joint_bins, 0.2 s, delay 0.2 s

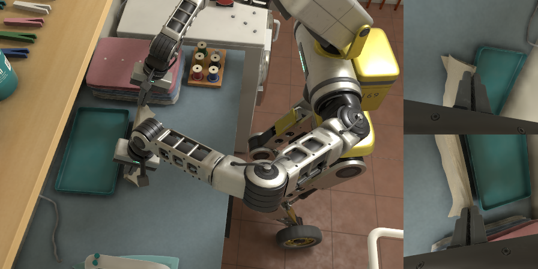R joints 101 15 -97 79 -97 69 -19, 569 0 121, 39 15 -91, 92 -11 38, 2. L joints 112 39 -115 81 -84 63 -56, 598 230 121, 38 -5 -92, 92 -11 38, 3. Torso joints 363. Base. Camera 402 725 1089, -1 -53 -85, -100 4 -2

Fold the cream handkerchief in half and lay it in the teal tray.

122 123 122 114 110 112 127 7 117 121 127 113 117 105 130 8 127 128 128 128
